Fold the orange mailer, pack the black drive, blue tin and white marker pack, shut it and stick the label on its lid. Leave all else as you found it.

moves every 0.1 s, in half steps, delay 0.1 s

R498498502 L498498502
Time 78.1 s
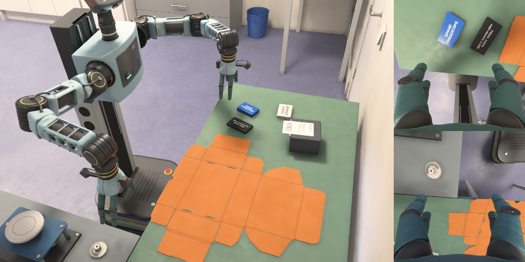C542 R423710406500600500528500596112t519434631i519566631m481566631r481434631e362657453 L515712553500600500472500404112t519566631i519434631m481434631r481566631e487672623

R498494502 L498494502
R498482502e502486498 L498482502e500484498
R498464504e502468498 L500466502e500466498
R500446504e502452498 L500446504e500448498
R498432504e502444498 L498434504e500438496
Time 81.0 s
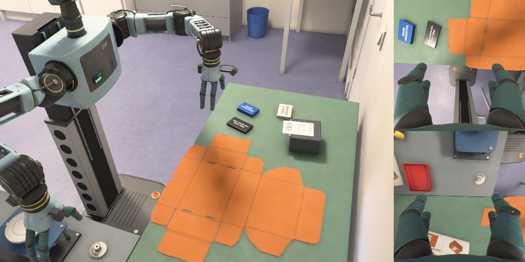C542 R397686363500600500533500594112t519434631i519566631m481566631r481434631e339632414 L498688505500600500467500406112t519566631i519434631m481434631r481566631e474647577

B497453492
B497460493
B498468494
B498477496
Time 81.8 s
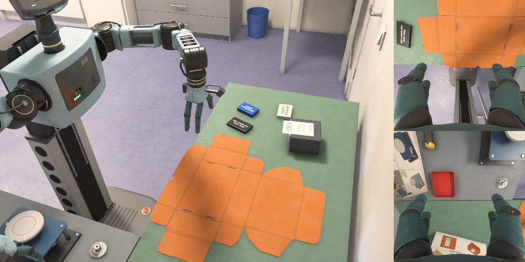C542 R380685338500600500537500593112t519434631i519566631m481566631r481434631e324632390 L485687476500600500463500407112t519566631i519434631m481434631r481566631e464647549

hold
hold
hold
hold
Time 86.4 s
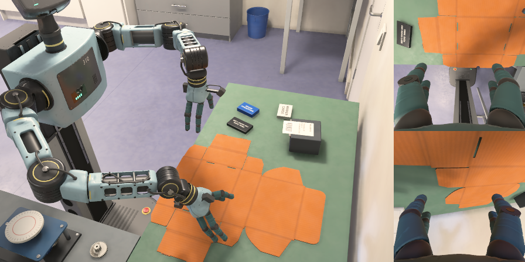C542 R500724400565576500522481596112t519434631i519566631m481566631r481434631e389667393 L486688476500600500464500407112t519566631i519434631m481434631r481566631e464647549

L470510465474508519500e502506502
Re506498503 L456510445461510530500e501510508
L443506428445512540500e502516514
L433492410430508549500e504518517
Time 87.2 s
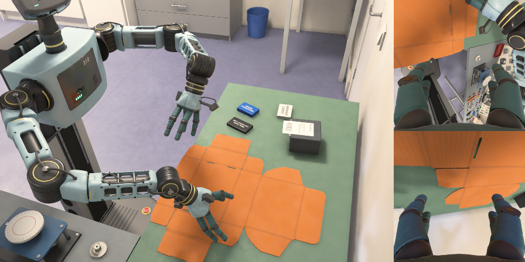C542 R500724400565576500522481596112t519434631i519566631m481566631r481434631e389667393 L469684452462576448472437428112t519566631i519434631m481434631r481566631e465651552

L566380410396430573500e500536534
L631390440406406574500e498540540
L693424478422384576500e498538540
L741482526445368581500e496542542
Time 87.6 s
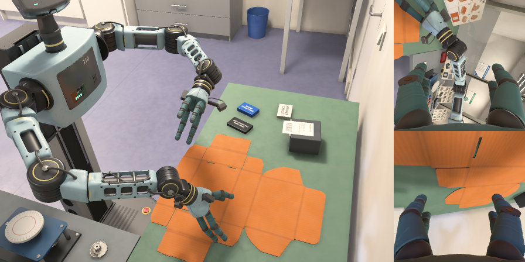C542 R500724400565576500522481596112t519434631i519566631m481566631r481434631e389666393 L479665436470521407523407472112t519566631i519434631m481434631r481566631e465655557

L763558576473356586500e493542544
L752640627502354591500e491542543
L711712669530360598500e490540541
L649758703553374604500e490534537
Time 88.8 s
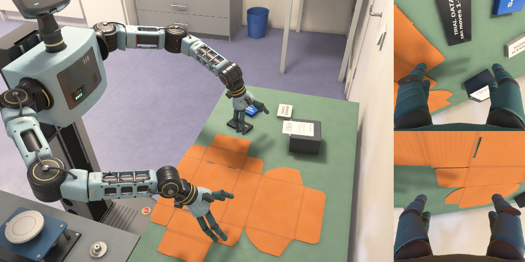C542 R500724400565576500522481596112t519434631i519566631m481566631r481434631e389666393 L534725514533594491574480564112t519566631i519434631m481434631r481566631e462663573

L449482579510474557500
L458482554506482543500
L470486533503488528500
L482492516502494516500
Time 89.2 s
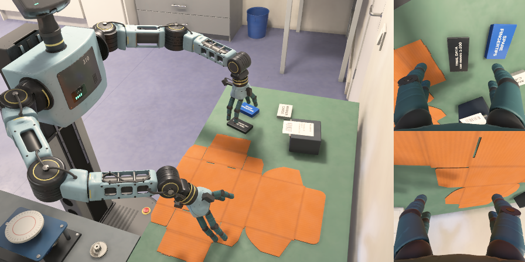C542 R500724400565576500522481596112t519434631i519566631m481566631r481434631e389666393 L527723527505600499568497573112t519566631i519434631m481434631r481566631e463661574

hold
hold
hold
L498498502
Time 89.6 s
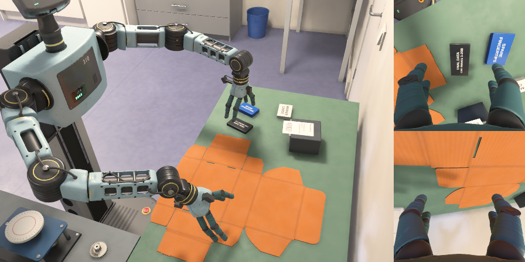C542 R500724400565576500522481596112t519434631i519566631m481566631r481434631e389666393 L525723528500600500567500574112t519566631i519434631m481434631r481566631e463660573

hold
L498506502t500493500i500507500m500507500r500493500
L496538502t500488500i500512500m500512500r500488500
L496570504t500488500i500512500m500512500r500488500
L496574504t500489500i500511500m500511500r500489500e498524484
L496556504t500489500i500511500m500511500r500489500
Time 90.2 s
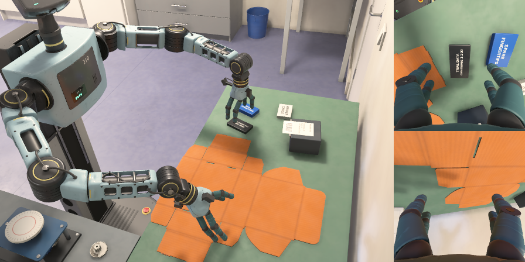C542 R500724400565576500522481596112t519434631i519566631m481566631r481434631e389666393 L525727528500600500567500574096t519555631i519444631m481444631r481556631e463662572

Lt500497500i500504500m500504500r500496500
L498512502t500488500i500520500m500520500r500480500
Lt500497500i500504500m500504500r500496500
L498502500t500499500
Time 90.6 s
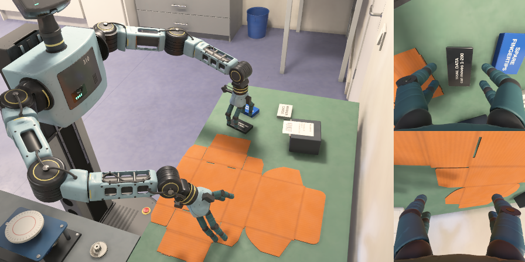C542 R500724400565576500522481596112t519434631i519566631m481566631r481434631e389666393 L525735529500600500567500574077t519546632i519454632m481454632r481546632e462664571

L498508500t500502499i500496499m500496499r500504499
L498520500
L496538502
L496548502
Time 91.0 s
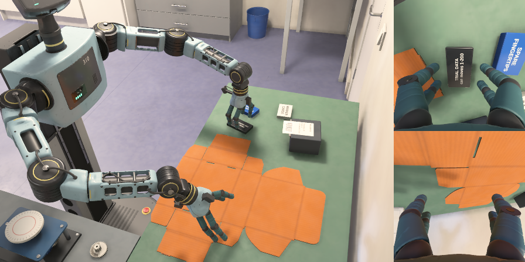C542 R500724400565576500522481596112t519434631i519566631m481566631r481434631e389666393 L525736529500600500567500574072t519544631i519456631m481456631r481544631e462665571

L496540502
hold
hold
hold
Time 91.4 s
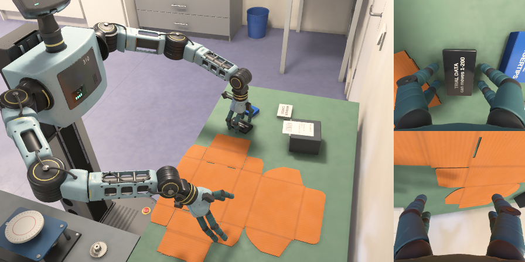C542 R500724400565576500522481596112t519434631i519566631m481566631r481434631e389666393 L525742529500600500567500574072t519544631i519456631m481456631r481544631e462668569

hold
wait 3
L496496502
hold
hold
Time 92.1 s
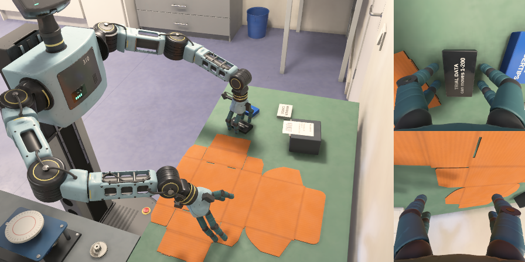C542 R500724400565576500522481596112t519434631i519566631m481566631r481434631e389666393 L525743529500600500567500574072t519544631i519456631m481456631r481544631e462668569

hold
Lt500498500i500501500m500501500r500499500
Lt500494500i500505500m500505500r500495500
hold
Lt500494500i500505500m500505500r500495500
Lt500495500i500505500m500505500r500495500
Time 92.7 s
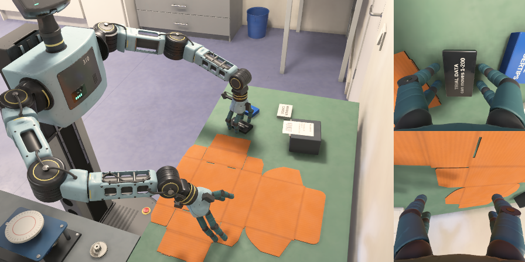C542 R500724400565576500522481596112t519434631i519566631m481566631r481434631e389666393 L525742529500600500567500574064t519539631i519459631m481459631r481541631e462668569

Lt500495500i500505500m500505500r500495500
Lt500495500i500505500m500505500r500495500
Lt500495500i500505500m500505500r500495500
Lt500500501i500501500m500505500r500495500
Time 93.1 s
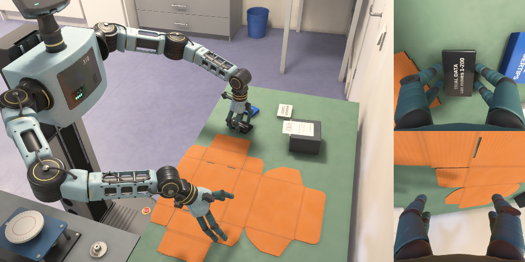C542 R500724400565576500522481596112t519434631i519566631m481566631r481434631e389666393 L525742529500600500567500574054t519534631i519464631m481464631r481536631e462668569

Lt500501500m500499500r500499500
Lt500493499i500510499m500510499r500491499
Lt500486497i500520496m500519496r500481496
Lt500482496i500527493m500527493r500474493
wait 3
L498494502
L496482502
L496466502
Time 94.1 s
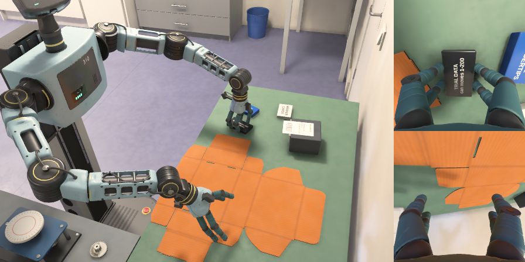C542 R500724400565576500522481596112t519434631i519566631m481566631r481434631e389666393 L525743529500600500567500574050t519532630i519466631m481466631r481533631e462668569

L496456522
L496450554
L496458594
L495472626
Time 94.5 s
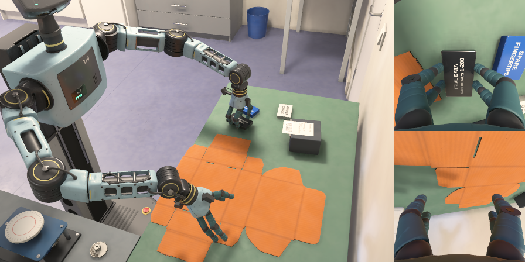C542 R500724400565576500522481596112t519434631i519566631m481566631r481434631e389666393 L525737531500600500567500574050t519532630i519466631m481466631r481533631e462666574

L494486648500500500500
L493494660e465488587
L493496664e461484580
L493498662e463488568
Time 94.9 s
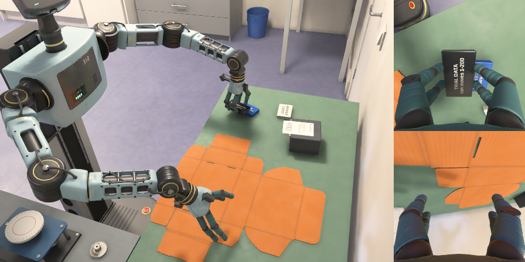C542 R500724400565576500522481596112t519434631i519566631m481566631r481434631e389666393 L524734553500600500567500574050t519532630i519466631m481466631r481533631e457664588

L492502652e470490553
L494508634
L495518606
L496532574
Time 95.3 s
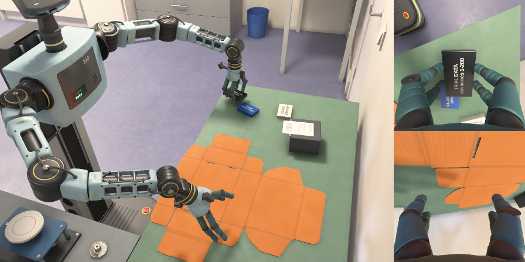C542 R500724400565576500522481596112t519434631i519566631m481566631r481434631e389666393 L524734577500600500567500574050t519532630i519466631m481466631r481533631e452662599

L495540544
L498542522
L497532508
hold
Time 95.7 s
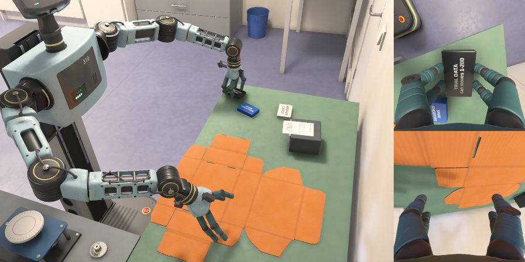C542 R500724400565576500522481596112t519434631i519566631m481566631r481434631e389666393 L524740587500600500567500574050t519532630i519466631m481466631r481533631e451663599

L496506500
hold
hold
hold
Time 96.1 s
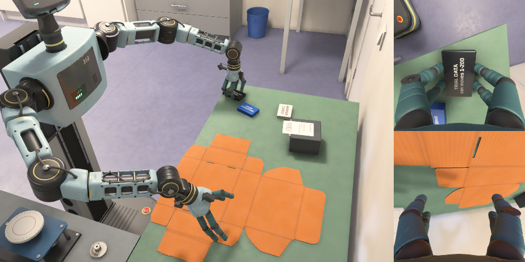C542 R500724400565576500522481596112t519434631i519566631m481566631r481434631e389666393 L524743587500600500567500574050t519532630i519466631m481466631r481533631e451664599

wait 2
Lt500488498i500518497m500518497r500482497
Lt500497499i500505499m500505499r500495499
Lt500501500i500499500m500499500r500501500
Lt500503500i500497500m500497500r500503500
Lt500506500i500495500m500495500r500505500
Lt500509500i500492500m500492500r500509500
Li500494500m500494500r500507500
Lt500504500i500497500m500497500
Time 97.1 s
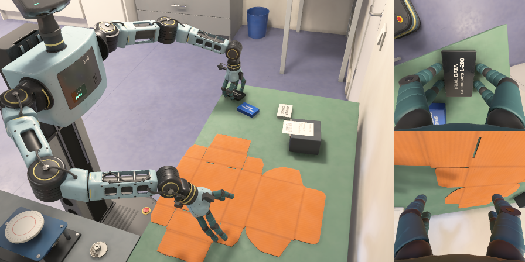C542 R500724400565576500522481596112t519434631i519566631m481566631r481434631e389666393 L524743587500600500567500574062t519539630i519461631m481461631r481538631e451664599

Lr500501500
hold
L498496500
L498486500
L498468500
L496436498
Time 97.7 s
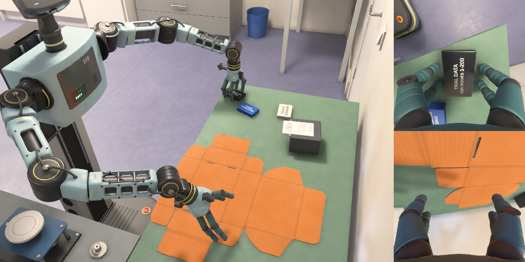C542 R500724400565576500522481596112t519434631i519566631m481566631r481434631e389666393 L524742587500600500567500574069t519542630i519458631m481458631r481542631e451664599

L497414494498500498500
L499414474491496493500
L502430446483492488500
L507448400478490484500
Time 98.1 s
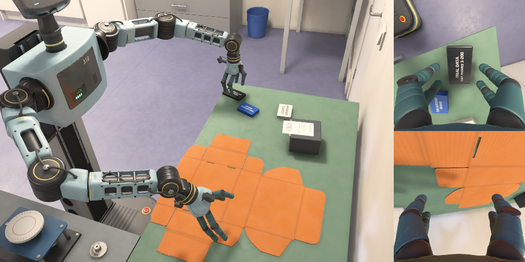C542 R500724400565576500522481596112t519434631i519566631m481566631r481434631e389666393 L524733587501600500567500574069t519542630i519458631m481458631r481542631e449660603

L511458358476490481500e505492494
L513466320474488481500e519498476
L515472298474488479500
L514480292474488479500
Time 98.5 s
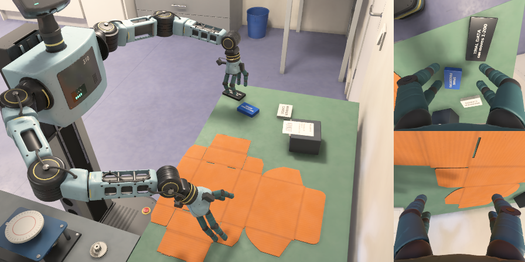C542 R500724400565576500522481596112t519434631i519566631m481566631r481434631e389666393 L525725571510599489563502578069t519542630i519458631m481458631r481542631e449659603

L514486296474490479500
L510492308472490479500
L509496318472490479500
L507500324472488479500e532520429
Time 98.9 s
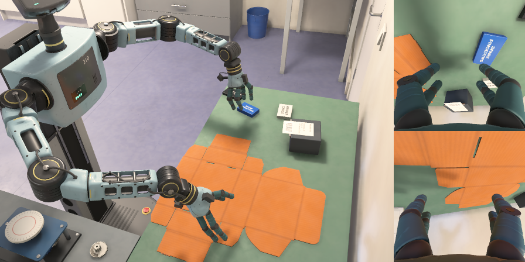C542 R500724400565576500522481596112t519434631i519566631m481566631r481434631e389666393 L529722535523594476558507581069t519542630i519458631m481458631r481542631e455661594

L506504328472488479500e530520423
L506506328474488479500
L506510330474490479500
L506516328474490479500
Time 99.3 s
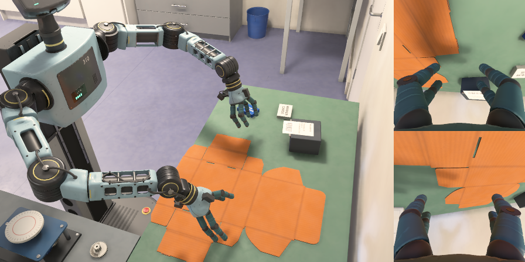C542 R500724400565576500522481596112t519434631i519566631m481566631r481434631e389666393 L531722507535587465553512584069t519542630i519458631m481458631r481542631e459665583

L505518340476490481500
L502514386481492486500
L499508436
hold
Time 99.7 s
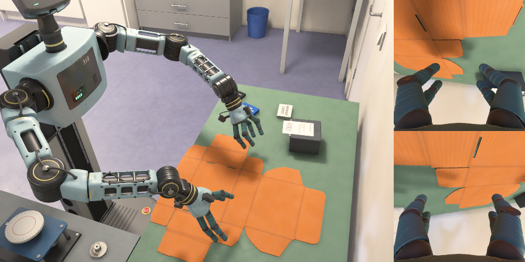C542 R500724400565576500522481596112t519434631i519566631m481566631r481434631e389666393 L532724484544579457551517584069t519542630i519458631m481458631r481542631e462669567

L496500496
hold
hold
R498520496t500507500i500493500m500493500r500507500 L502522502t500492500i500508500m500507500r500493500
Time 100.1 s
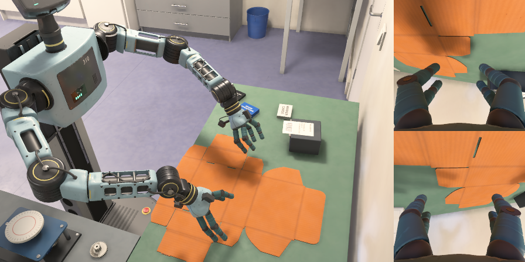C542 R500724400565576500522481596112t519434631i519566631m481566631r481434631e389666393 L532725479546577456550519585069t519542630i519458631m481458631r481542631e462670565

R501540494t500512500i500488500m500488500r500512500 L504544502t500487500i500512500m500512500r500488500
R501554492502500500500t500512500i500488500m500488500r500512500 L506558503t500487500i500512500m500512500r500488500
R501556492t500511500i500489500m500489500r500511500 L504558502t500498500i500504500m500504500r500496500
R499548494t500511500i500489500m500489500r500511500 L502550502t500493499i500512498m500512498r500488498
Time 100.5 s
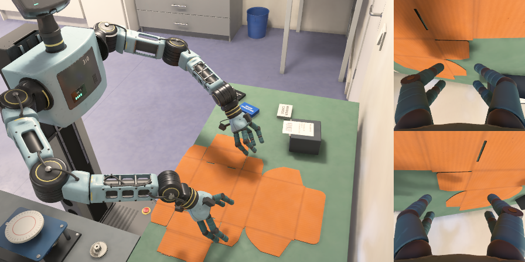C542 R500729399564576500522481596095t519445631i519556631m481556631r481444632e390668394 L533730479546577455550519585049t519532631i519467631m481467631r481533631e461672563

R496540498t500511500i500489500m500489500r500511500 L500542504500500498500t500498500i500504500m500504500r500496500
R494532499t500511500i500489500m500489500r500511500 L498532504t500491499i500512498m500513498r500487498
R494526501t500511500i500489500m500489500r500511500 L494524503t500498500i500503500m500503500r500497500
R495516506t500511500i500489500m500489500r500511500 L489514505t500501501i500498501m500497501r500503501
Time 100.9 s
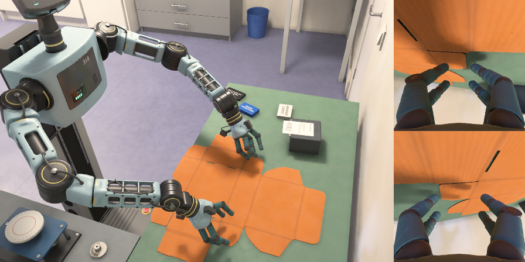C542 R500736398564576501522480595070t519458631i519544631m481544631r481456632e391672396 L533738479546577455550519584037t519527630i519474630m481475630r481525630e460676561

R495508510t500511500i500489500m500489500r500511500 L485508506i500495501r500506501
R492504519t500505500i500490500m500490500r500510500 L481502510e501496514
R489502527t500500499i500495500m500495500r500505500 L474502513500500502500t500503500
R482500532500500502500t500503499i500497499m500497499r500504499 L467502525500500504500
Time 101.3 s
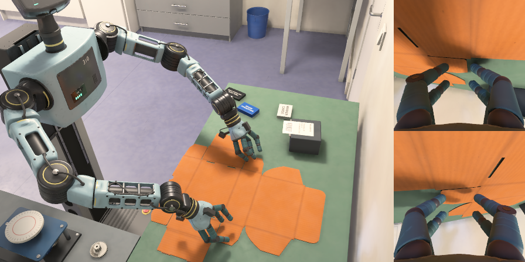C542 R499739399565576501522480595047t519469632i519532632m481532632r481468632e391672397 L532739480547576455550518584037t518526631i519473631m481473631r481527631e460676562

R474500537502500504500t500510498i500488497m500488497r500512497 L462504536501500506500t501503501
R461500544503500508500t500517496i500478493m500478493r500522493 L454502551503500508500
R452500551503498508500t500518495i500475492m500475492r500525492 L447504561503500510500
R447500559505498511500t500496502i500507502m500507502r500493502 L443504566505498513500
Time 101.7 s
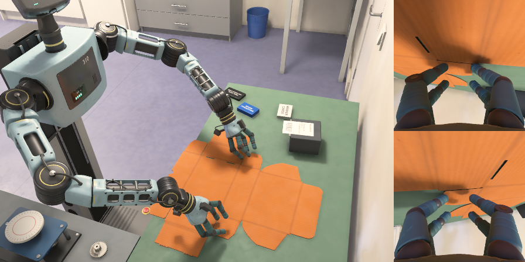C542 R497739403564577501523480595036t518473630i519525630m481525630r481475630e388672395 L528739483546577456550519585039t518528631i519473631m481472631r481528631e459675569

R445500563505498511500t500490503 L442506568503498512500
R443500564505498513500t500486503 L440506568505498513500
R441500560505498513500t500495501 L442506568503500512500t501502500
R446502557505498511500 L445506563505500513500
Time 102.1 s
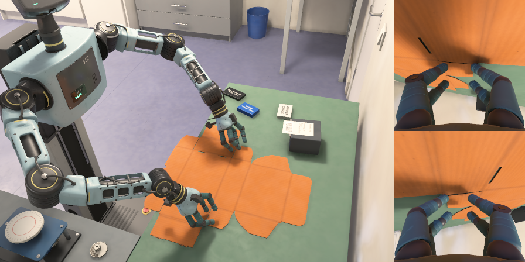C542 R489739412559580503523480595033t518473631i519523630m481523630r481478630e384672393 L519739493542580458548519585039t518527631i519473631m481472631r481528631e457674581

R453502545505498509500 L454506553503500510500
R468502533503500506500t501501500 L468506537
Rt501502500 Lt501503501
Rt501501499 Lt501504501
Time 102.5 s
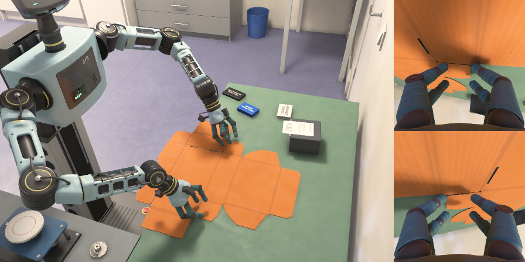C542 R480739421555584505523479595041t518471632i519528631m481528631r481472631e381672391 L511739503538583460547520586038t519527631i519473631m481472631r481528631e454672590

hold
hold
Rt500501500 L498504504500498502500t501505501
hold
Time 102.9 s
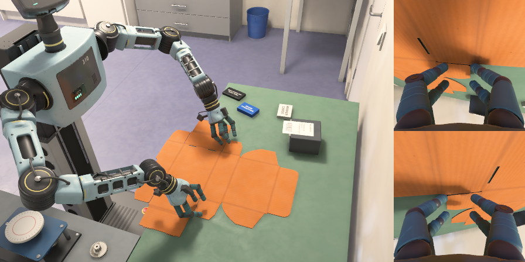C542 R479739422554584505524479595040t519472631i519528631m481528631r481472631e381672391 L510739504537584460547520586038t519527631i519473631m481472631r481528631e454672590

hold
R500482502 L498482504
R500466504500500502500 L500462502496498504500t501505501
R498458518497502506500 L512450501481492508500
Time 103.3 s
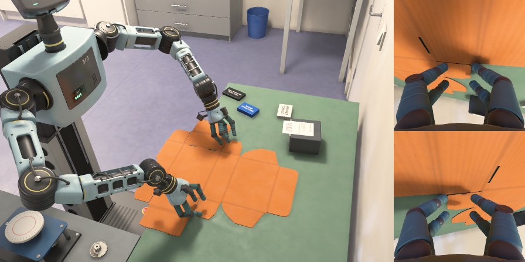C542 R479738422554584505524479595039t519472631i519528631m481528631r481472631e381672391 L510738504537584460546520586041t519530632i519473631m481472631r481528631e454672590

R490464539493506513500 L528452497460482516500t499499499
R481472588488508521500e556488526 L565462493441472526500t499497499
R470480634483512524500t500499500 L600474486424464532500
R460484671483512528500 L626488483416458533500t500498500
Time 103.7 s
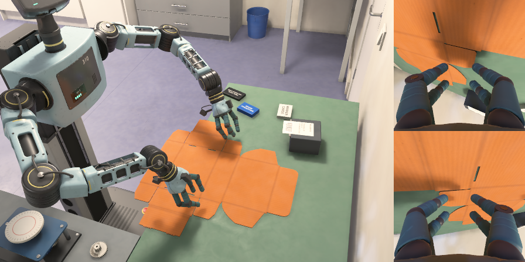C542 R477733430547588501528484595039t519473631i519528631m481528631r481472631e384670392 L516732503533578447535542584041t519530631i519472631m481472631r481528631e453671593

R450488684483514528500 L636504484414456533500
R443498677487510529500 L626524487414454531500
R439510658493506527500 L602542491420458530500
R437526636499504526500 L561542494441468522500
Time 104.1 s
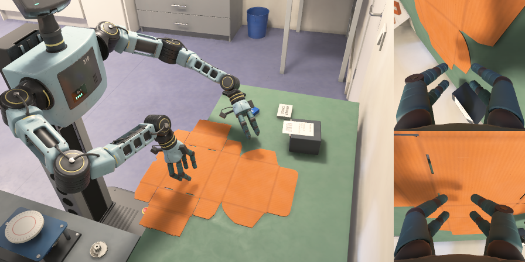C542 R470732457533594490536497593040t519472631i519528631m481528631r481472631e399671403 L537731499535554424506580560040t519528631i519472631m481472631r481528631e454680582

R442540612506502523500e539528570
R456546578506500519500e523524551
R471548545505500513500 L498504498
R486542521
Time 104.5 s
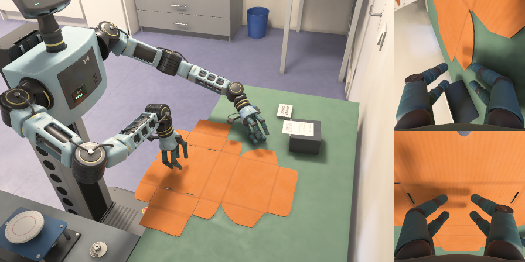C542 R462737473522597491537500593040t519472631i519528631m481528631r481472631e407675415 L543736499539542418494590543040t519528631i519472631m481472631r481528631e453688570

R493536507 L496500496
R496524502 L492498483
R496516500 L484498464
L473498437
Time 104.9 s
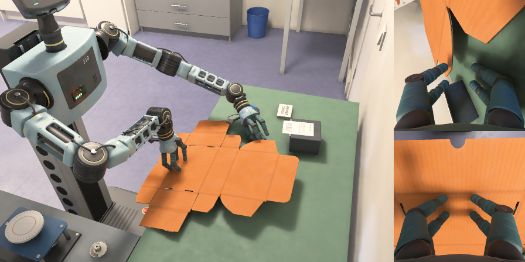C542 R461743476520598492537500593039t519472631i519527631m481528631r481472631e407678418 L542736498540541418494590543040t519528631i519472631m481472631r481528631e453688569

L465500416e500504482
R500498496498500496500 L465500414
R502486496497500490500 L468498426
R507470495492500477500t500501501i500502501 L477496453498502498500
